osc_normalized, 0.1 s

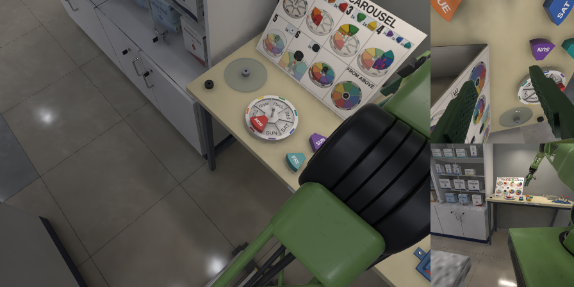R 1055 -185 959, -12 31 -94, -99 2 13, 64. Base. Camera 469 -68 1596, 36 26 -90, 53 -84 -3

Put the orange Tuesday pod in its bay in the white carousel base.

[0.067, -0.115, -0.085, 0.039, -0.052, 0.060, -0.23, 0.000, 0.000, 0.000]
